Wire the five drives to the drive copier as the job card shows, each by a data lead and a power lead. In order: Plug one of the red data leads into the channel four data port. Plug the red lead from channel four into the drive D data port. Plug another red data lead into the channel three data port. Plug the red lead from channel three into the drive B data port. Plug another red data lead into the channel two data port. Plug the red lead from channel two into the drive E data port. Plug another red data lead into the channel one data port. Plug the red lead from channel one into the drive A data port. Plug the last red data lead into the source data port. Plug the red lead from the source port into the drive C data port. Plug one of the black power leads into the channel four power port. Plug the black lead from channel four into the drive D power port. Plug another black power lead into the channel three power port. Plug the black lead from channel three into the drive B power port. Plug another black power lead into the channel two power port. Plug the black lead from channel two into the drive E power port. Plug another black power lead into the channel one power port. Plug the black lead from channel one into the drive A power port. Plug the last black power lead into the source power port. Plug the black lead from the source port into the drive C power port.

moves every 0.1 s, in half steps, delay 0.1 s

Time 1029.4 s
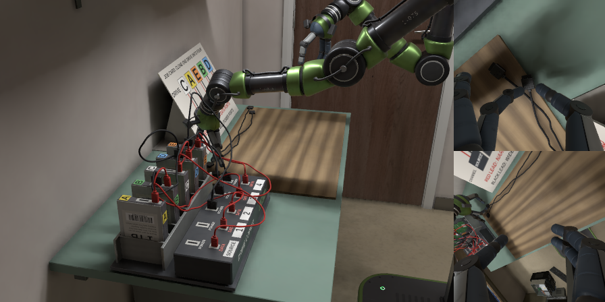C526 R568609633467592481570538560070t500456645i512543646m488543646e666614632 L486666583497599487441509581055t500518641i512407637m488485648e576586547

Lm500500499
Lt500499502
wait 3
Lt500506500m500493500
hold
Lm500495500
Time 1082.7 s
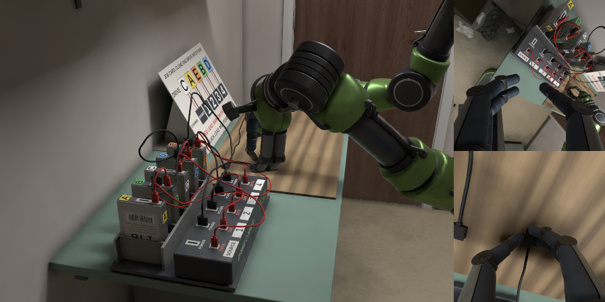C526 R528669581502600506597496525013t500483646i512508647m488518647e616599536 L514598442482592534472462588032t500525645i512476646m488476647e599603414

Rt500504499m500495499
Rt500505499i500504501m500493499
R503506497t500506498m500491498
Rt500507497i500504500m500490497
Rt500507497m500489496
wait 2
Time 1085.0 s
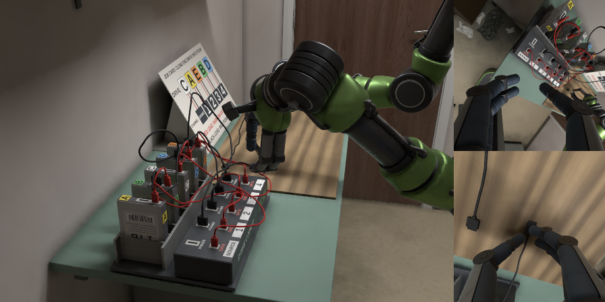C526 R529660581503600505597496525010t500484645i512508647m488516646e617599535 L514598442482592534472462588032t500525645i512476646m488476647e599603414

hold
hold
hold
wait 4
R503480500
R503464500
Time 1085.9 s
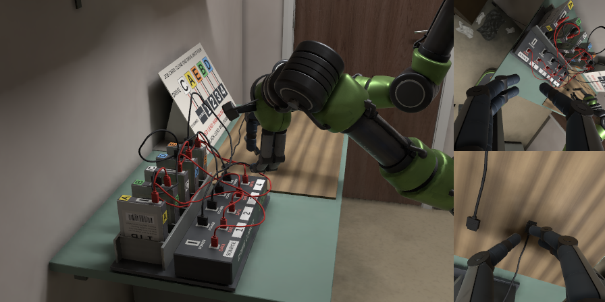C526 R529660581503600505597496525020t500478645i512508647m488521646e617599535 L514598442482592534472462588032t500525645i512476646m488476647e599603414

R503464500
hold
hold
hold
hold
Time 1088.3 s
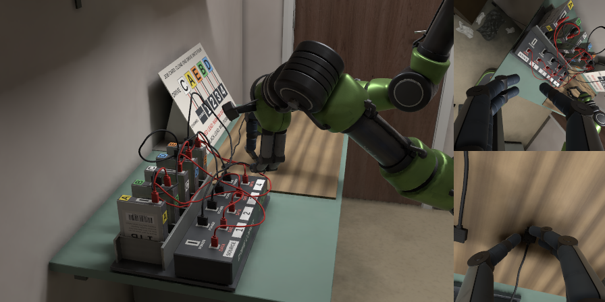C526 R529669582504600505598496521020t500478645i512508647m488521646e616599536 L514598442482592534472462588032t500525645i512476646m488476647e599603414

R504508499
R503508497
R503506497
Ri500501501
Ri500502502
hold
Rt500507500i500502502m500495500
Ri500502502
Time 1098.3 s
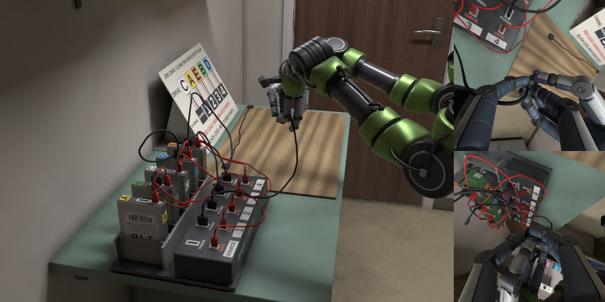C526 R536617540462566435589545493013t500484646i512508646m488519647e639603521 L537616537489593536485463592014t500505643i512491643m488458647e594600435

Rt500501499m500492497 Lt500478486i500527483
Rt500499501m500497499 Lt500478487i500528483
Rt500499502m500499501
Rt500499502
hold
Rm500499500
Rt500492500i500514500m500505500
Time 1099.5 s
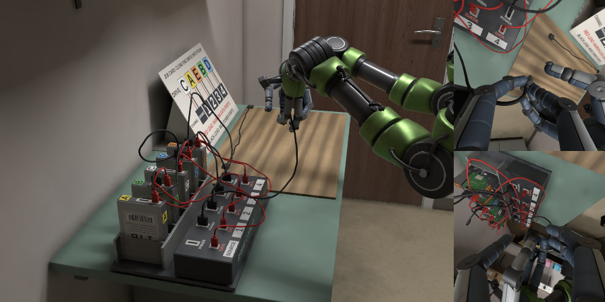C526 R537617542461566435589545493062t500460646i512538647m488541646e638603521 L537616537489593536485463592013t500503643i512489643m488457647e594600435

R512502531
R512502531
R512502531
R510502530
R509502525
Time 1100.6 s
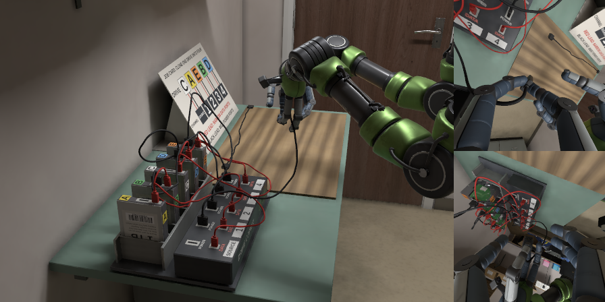C526 R539618552461566435589545493069t500456646i512542647m488543646e635603525 L537616537489593536485463592013t500503643i512489643m488457647e594600435

R504480493520488505500i500488500m500488500 L407474440481492479500
R504478493523486505500t500512500i500488500m500488500 L393472429481492476500
R506476491526486505500t500501500i500499500m500499500 L390470424481492476500
R507474493526486505500t500512497i500491498m500491498 L390468418481492476500
R508474491526486505500t500504500i500496500m500497500 L394466417484494476500
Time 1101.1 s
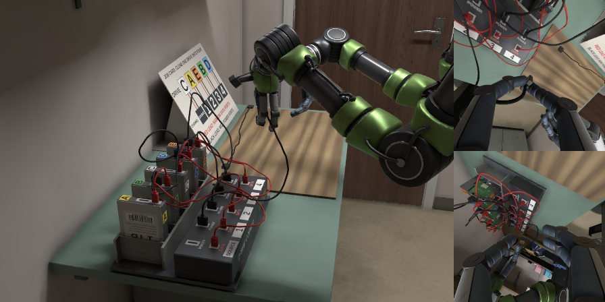C526 R540615551464572441588548506042t500470646i512529647m488530646e635603525 L520612526500597525477475594013t500503643i512489643m488457647e582596440

R507474493523488505500t500504500i500496500m500496500 L396464415486494478500
R507476493523488505500t500504499i500497500m500497500 L396466412486494480500
R507476493523488505500t500520493i500485496m500485496 L396466412487492482500
R507476493523486505500t500504500i500497500m500498500 L398470409487492485500
R507476493523486505500t500493502i500503501 L400472408488492486500
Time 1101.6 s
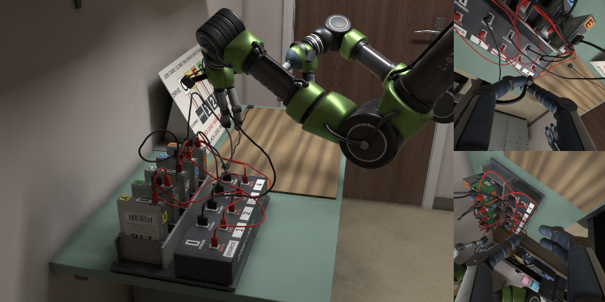C526 R541610550466580451585549521022t500482643i512521645m488521645e634603525 L499606510514598515470489595013t500503643i512489643m488457647e564588442

R508476494524486504500m500506502 L401478407489492489500
R510476493524488504500 L401482407489492492500
R510474493523488505500 L401488407487492493500
R510474493523488505500 L403492405486492497500
R510472493523486505500 L404496404482494502500
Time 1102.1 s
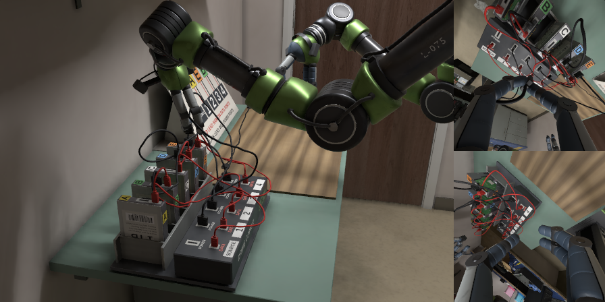C526 R542606550467587462580547537031t500475645i512523646m488523646e633603526 L478602491522597509464500593013t500503643i512489643m488457647e548577439

R510472493526486505500 L407504407477496506500
R510470493528486505500 L418524418475502509500
R511470494528486505500 L435548434472506512500
R510472496524486504500 L461566460479506510500
R508478497518490504500 L484570479
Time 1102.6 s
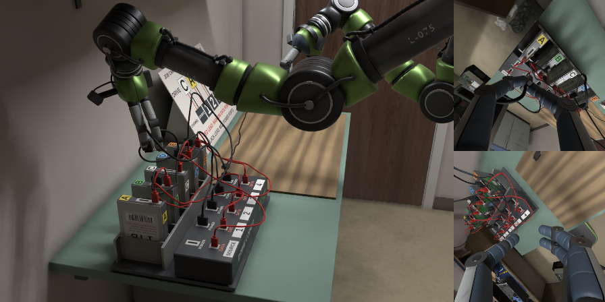C526 R544600549467591477574540554031t500475645i512523646m488523646e632603526 L459607472519598492463514592013t500503643i512489643m488457647e536567436

R506486497 L497552492
hold
R503496497501498501500 L503510500
L503502500
hold
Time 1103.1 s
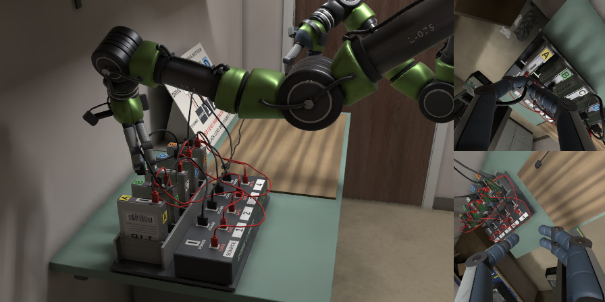C526 R545598548467592481571538559031t500475645i512523646m488523646e632603526 L457615471517598489464517592013t500503643i512489643m488457647e537568436

hold
hold
R503500500
hold
L503498500
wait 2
L503514500
L501530499
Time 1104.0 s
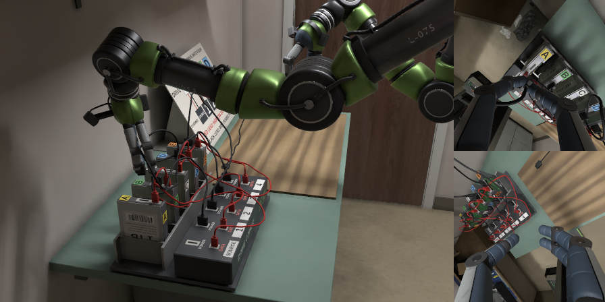C526 R545598549466592481571538559031t500475645i512523646m488523646e632603526 L457615471516598489464517592013t500503643i512489643m488457647e537568436

L501544499
L501548499
L501544499
L503538500
L503526500
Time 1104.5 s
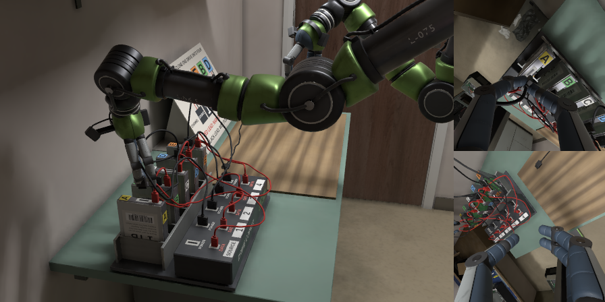C526 R545598549466592481571538559031t500475645i512523646m488523646e632603526 L457624471517598489464517592013t500503643i512489643m488457647e537568436

hold
hold
hold
hold
L503502497
L503506497
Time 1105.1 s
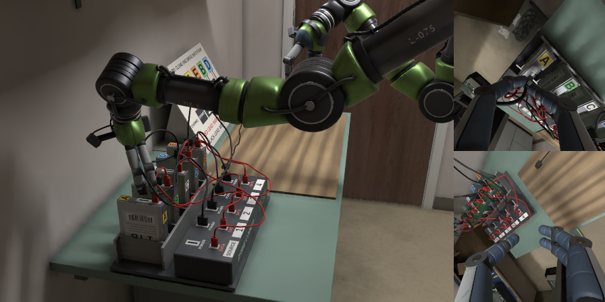C526 R545598549466592481571538559031t500475645i512523646m488523646e632603526 L457626471516598489464517592013t500503643i512489643m488457647e537568436

L503510497
L504512499
L504512499501500499500
L504512499
L501512499
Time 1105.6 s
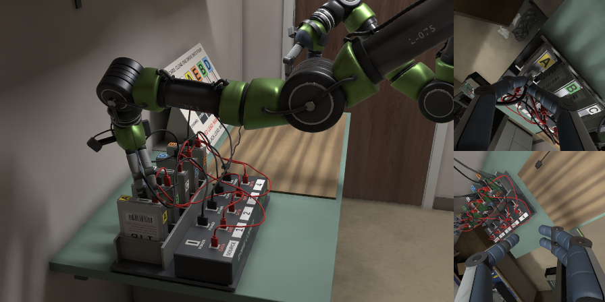C526 R545598549466592481571538559031t500475645i512523646m488523646e632603526 L457629471517598489464517592013t500503643i512489643m488457647e538568436

L501510499
hold
hold
hold
L501500499
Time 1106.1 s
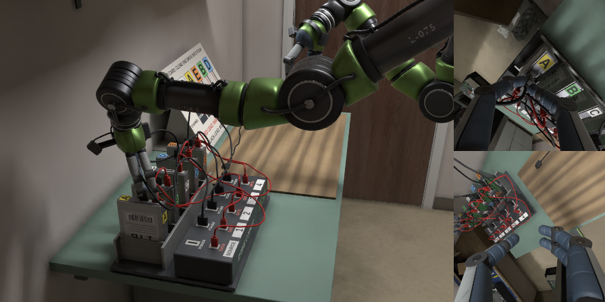C526 R545598549466592481571538559031t500475645i512523646m488523646e632603526 L457630471517598489464516592013t500503643i512489643m488457647e537567436

L499498499
L497498500
hold
L497498500
hold
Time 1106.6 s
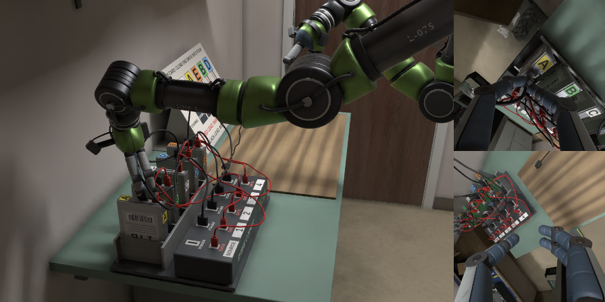C526 R545598549466592481571538559031t500475645i512523646m488523646e632603526 L456630471517598489464516592013t500503643i512489643m488457647e536567436

L499500499
hold
L500504497
L501506499500500503500
L506508497502500510500
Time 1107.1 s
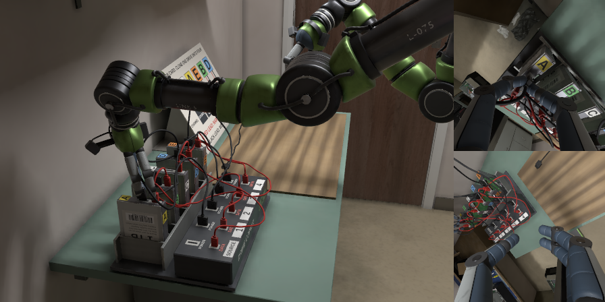C526 R545598549466592481571538559031t500475645i512523646m488523646e632603526 L456630471517598489464516592013t500502643i512488643m488457647e536566436

L508512497504500518500
L514514494507500530500
L515516493509500534500
L514518494
L510520496504500513500
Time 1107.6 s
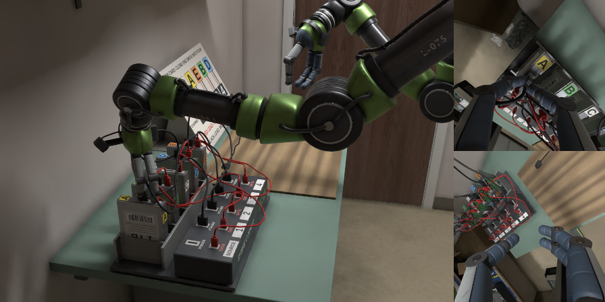C526 R545598549466592481571538559031t500475645i512523646m488523646e632603526 L457631471501600493462507592012t500502642i512488643m488457647e544576434

L507524496
L504528496
L504528496499500496500
L504528496497500492500
L506528494497500486500
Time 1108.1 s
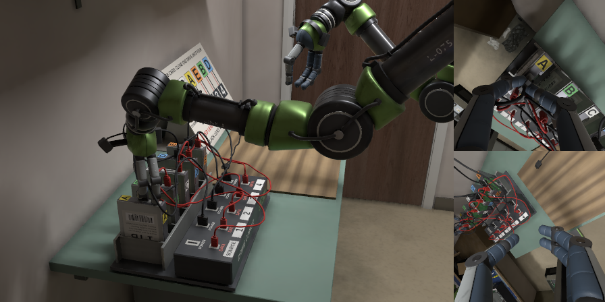C526 R545598549466592481571538559031t500475645i512523646m488523646e632603526 L458632471499600493462506592012t500501642i512487642m488457647e547579433

L504524496497500483500
L504524496498500484500
L506524494
hold
hold
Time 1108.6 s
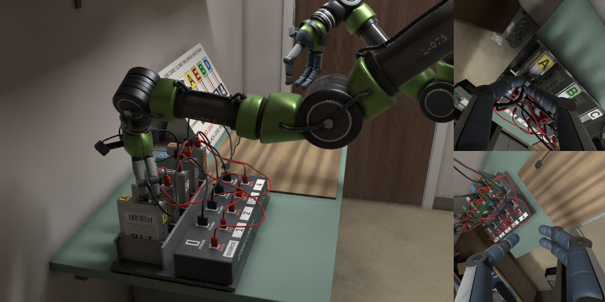C526 R545598549466592481571538559031t500475645i512523646m488523646e632603526 L457632471505600492462509592012t500500641i512487642m488457647e544575434

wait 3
R497500497
hold
hold
L506514494
L506506494
L506498494
L506490494500500497500
L506490494
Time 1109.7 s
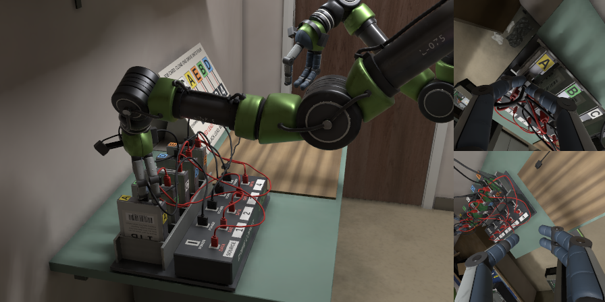C526 R544598549466592481571538559031t500475645i512523646m488523646e632603526 L458632471506599492462510592012t500501642i512487642m488457647e544576434

R503498497
hold
hold
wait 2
R507498498
hold
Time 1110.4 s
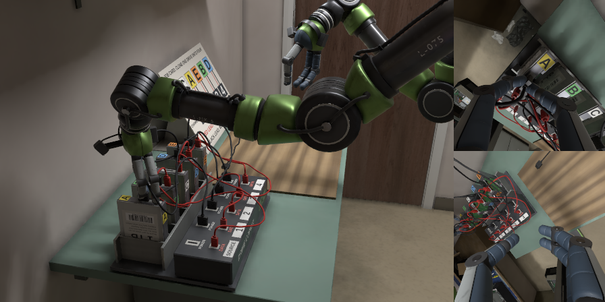C526 R544598549466592481571538559031t500475645i512523646m488523646e632603526 L458631471507599492462510592013t500502643i512488643m488457647e544576434

hold
hold
hold
L506496497t500512501i500486504m500520500
Lt500541502i500471504m500514500
L504498499t500554499i500457502m500498500
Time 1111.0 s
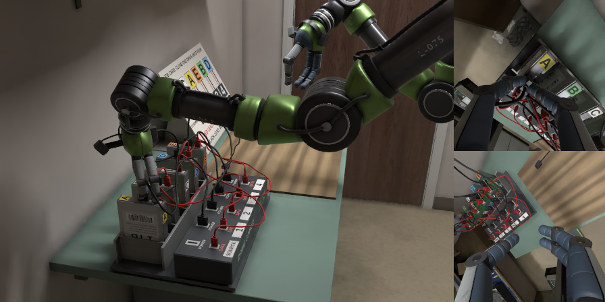C526 R545598549466592481571538559031t500475645i512523646m488523646e632603526 L458631471507599492462510592015t500507643i512484644m488466647e544576434

L501500499t500538499i500461498m500488499
Lt500511499i500486498m500488499
L500498500t500496501i500504500
L501486499t500494502i500510501
L504474499t500496501i500508501
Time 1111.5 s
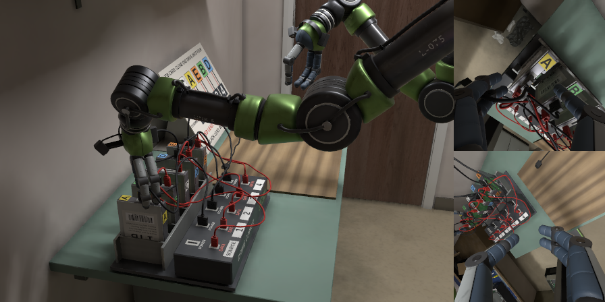C526 R545598549466592481571538559031t500475645i512523646m488523646e632603526 L458631471507599492462510592075t500547645i512452646m488456646e544576434

L504464499
L504460499
L503458500i500502500
L501456499
L501454499
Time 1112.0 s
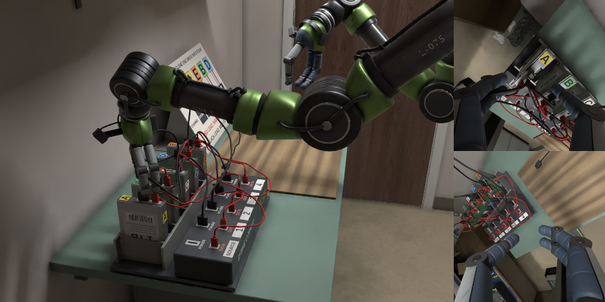C526 R545598549466592481571538559031t500475645i512523646m488523646e632603526 L458624471507599492462510592072t500545645i512457646m488456646e544576434

L503450497
L513442490
L524432481
L531424474m500500501
L532424473
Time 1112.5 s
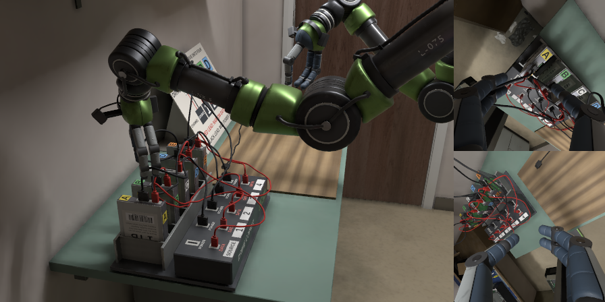C526 R545598549466592481571538559031t500475645i512523646m488523646e632603526 L460612469507599492462510592071t500545645i512457646m488456646e544576433

L525444480i500499500
hold
Lm500500499
hold
hold
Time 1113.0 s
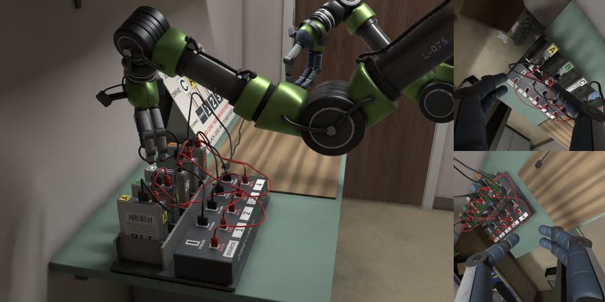C526 R545598549466592481571538559031t500475645i512523646m488523646e632603526 L463605466507599492462510592071t500545645i512457646m488457647e545577432

hold
hold
R491500463499500496500 L521496493497490500500t500491500i500509500m500509500
R478500425497498492500 L541494487496482501500t500488500i500512500m500512500
R466500392497498489500 L559496482496472501500t500488500i500512500m500512500
R462500376497498489500 L566498478496468504500t500495500i500503500m500503500
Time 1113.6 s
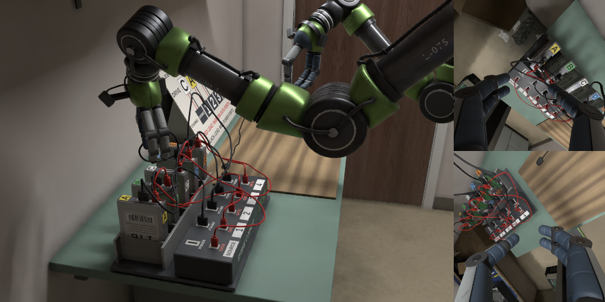C526 R543598542469593480572536559031t500475645i512523646m488523646e632603525 L467604465507599491457511589054t500536645i512465647m488465646e549580432

R461498368 L568504476497464506500t500482495i500514497m500514497
R463498366499500496500 L566508478497462506500t500497500i500503500m500502500
R464498365 L565512479499462507500t500483495i500514497m500514497
R466498366500502503500 L566514481500464508500t500506502i500497501m500498501
R466498366500502506500 L569514478502466510500
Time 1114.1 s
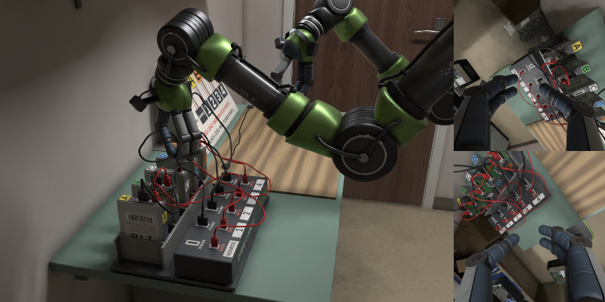C526 R535598518474594479573533560031t500475645i512523646m488523646e630603523 L478606461506599491437511577031t500523644i512475645m488475645e560588430

R467496368502502510500 L569512478502468510500m500494502
R473496376502502513500 L566508478502468507500
R479496393502500513500 L558506481504468504500
R488498429 L541504487503476503500
R494498463500500506500
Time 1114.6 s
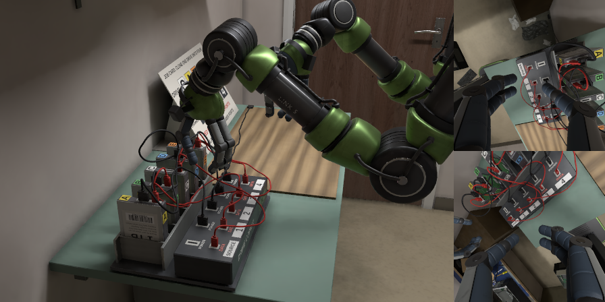C526 R528598493469593481572536559031t500475645i512523646m488524646e628602520 L491608457502600493421505561041t500530645i512472646m488472647e574596426

hold
hold
hold
hold
hold
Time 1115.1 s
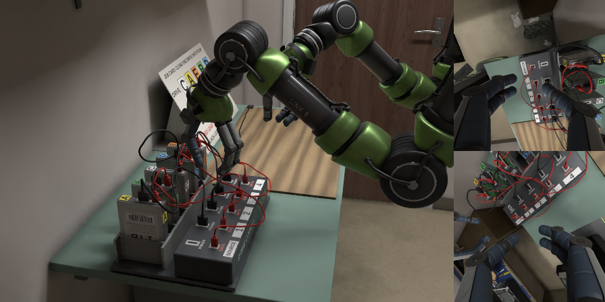C526 R527598488467592481571538559031t500475645i512523646m488524646e628602520 L494609456501600494417504556041t500530645i512472646m488472647e577597426

hold
R501500501 L503498500
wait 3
R503498500
hold
hold
B500499500
B500493500
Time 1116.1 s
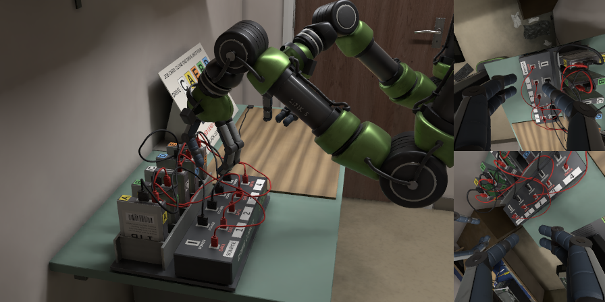C526 R527598488467592481571538559031t500475645i512523646m488524646e628602520 L494608456501600494417504556041t500530645i512472646m488472647e577597426

B500485500
B500477501
B500469501
B500461501
B500454501
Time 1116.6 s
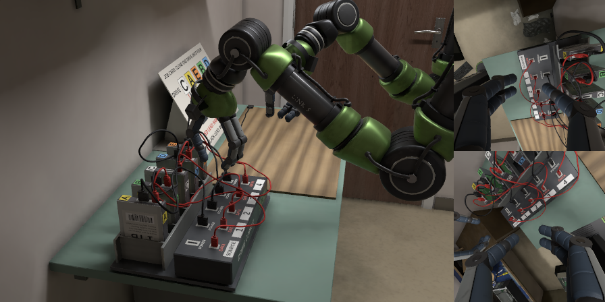C526 R529598496467593482571537559031t500475645i512523646m488524646e631602528 L496609464502600494417504556041t500530645i512472646m488472647e580597434

B499449501
B499444501
B500439501
B500435501
B500433501
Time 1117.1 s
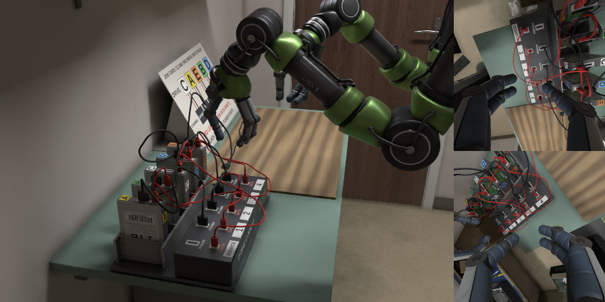C526 R538598523467592481571537560031t500475645i512523646m488524646e638602555 L504608491501600494417504555041t500530645i512472646m488472647e588597461

B500431501
B500430502
B499430502
B499431501
B500433501
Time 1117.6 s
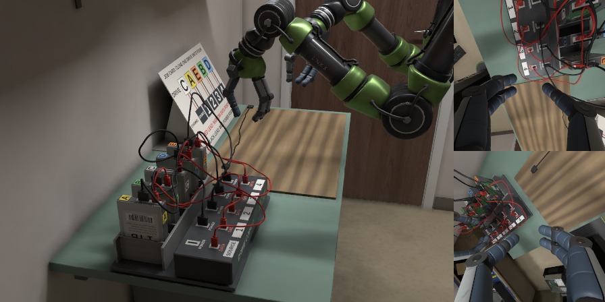C526 R547598559467592481571538560031t500475645i512523646m488524646e648602591 L514608526501600494417505555041t500530645i512472646m488472647e598597496

B500436501
B500440501
B500444501
B500450501
B499456501
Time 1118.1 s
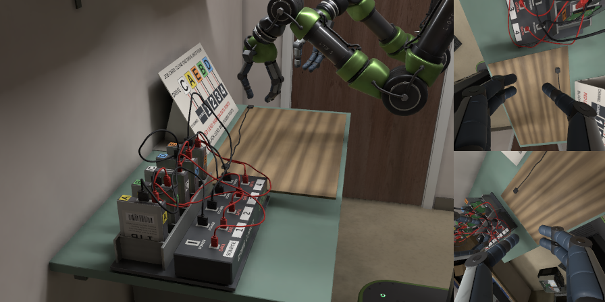C526 R557598593467592481570538560031t500475645i512523646m488524646e658602628 L524608561501600494416505555041t500530645i512472646m488472647e609597533

B500463501
B500470501
B500478501
B500486500
hold
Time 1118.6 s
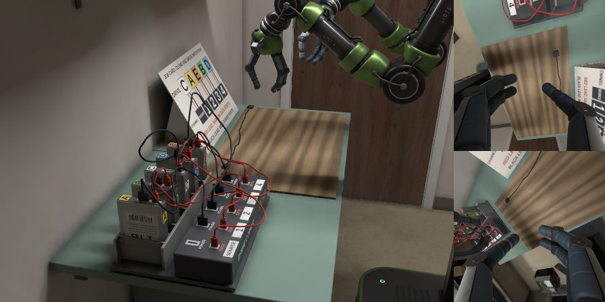C526 R562598608467592480570538560031t500475645i512523646m488524646e662602641 L529608575501600494416505554041t500530645i512472646m488472647e613597546

hold
hold
hold
hold
hold
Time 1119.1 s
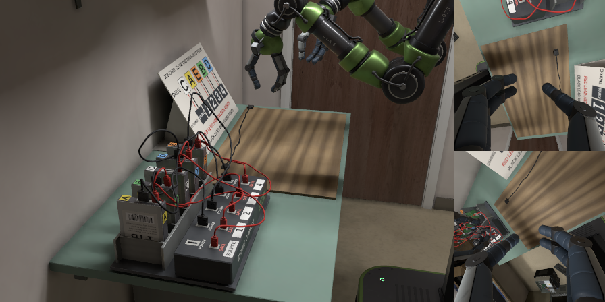C526 R562598609467592481570537560031t500475645i512523646m488524646e662602642 L529609576502600494416504554041t500530645i512472646m488472647e613597547

L479528510
L454558516
L432588521
L423602522
L421610521
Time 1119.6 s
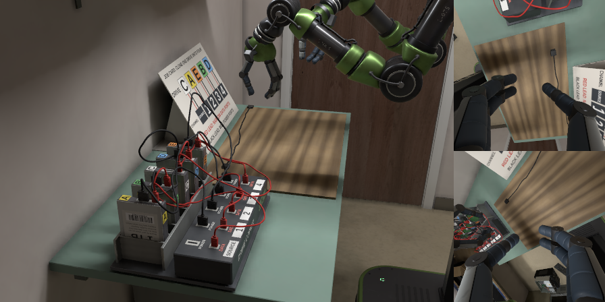C526 R562598609467592481570538560031t500475645i512523646m488524646e662602642 L523616578502600494416505554041t500530645i512472646m488472647e611597548

L424616518
L429620509
L435622501
L443620492
L452614487
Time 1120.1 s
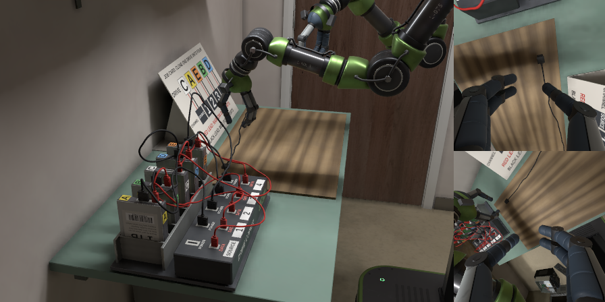C526 R562598609467592481570538560031t500475645i512523646m488524646e662602642 L506642581503600494416506554041t500530645i512472646m488472647e601592550

L463600484
L472582486
L484554490
hold
L500508497
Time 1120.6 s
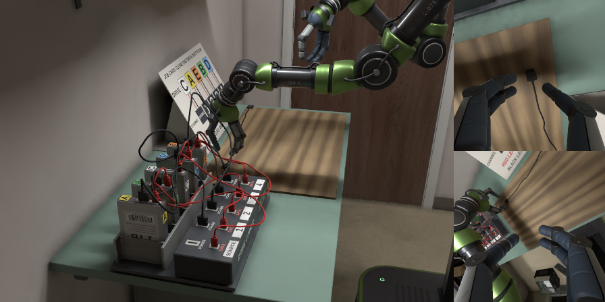C526 R562598609467592481570538560031t500475645i512523646m488524646e662602642 L499659579502600494416505554041t500530645i512472646m488472647e596589550

hold
hold
hold
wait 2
L500498503
hold
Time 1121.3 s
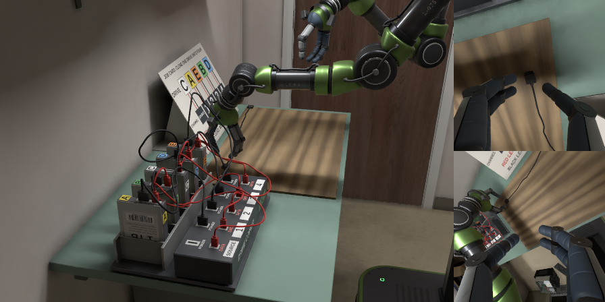C526 R562598609467592481570538560031t500475645i512523646m488524646e662602642 L499660579502600494416504554041t500530645i512472646m488472647e596589550

hold
hold
Lt500493500i500509500m500507500
Li500515501
Lt500494500i500516501
Li500514500
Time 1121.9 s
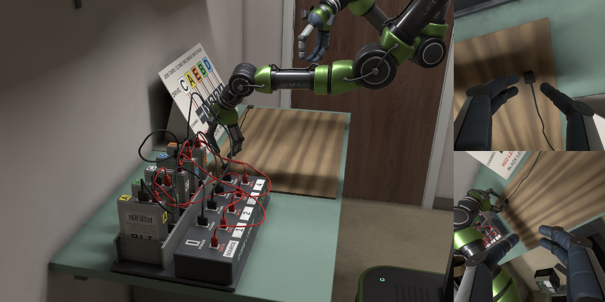C526 R562598609467592481570538560031t500475645i512523646m488524646e662602642 L499660579502600494416504554031t500525645i512478647m488476647e595589550

hold
hold
hold
hold
hold
L503518500
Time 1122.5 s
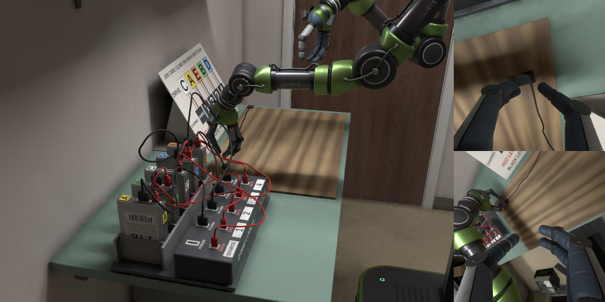C526 R562598609467592481570538560031t500475645i512523646m488524646e662602642 L499660579502600494416504554020t500522645i512492647m488479647e595589550

L503536500500498503500
L503546500
L501542501
L501530501500500500500
L503520500
